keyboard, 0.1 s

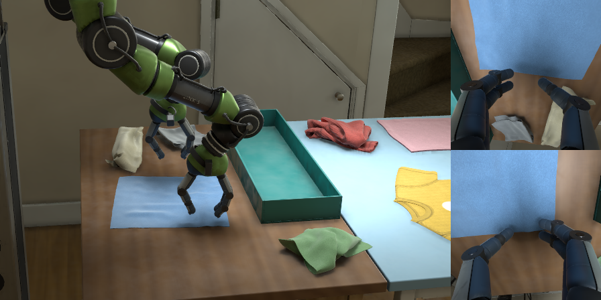R -20 748 1409, -3 100 -1, 100 3 7, 41, tips 0 -29 145, 12 29 146, -12 29 146. L -108 708 1628, 10 99 2, -99 10 -6, 40, tips 0 29 145, 12 -28 146, -12 -28 147. Base. Camera 788, 1 39 92, 100 -4 0

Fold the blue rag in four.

R> a9 r2 s1 x1 index 0 -1 0 L> f4 j1
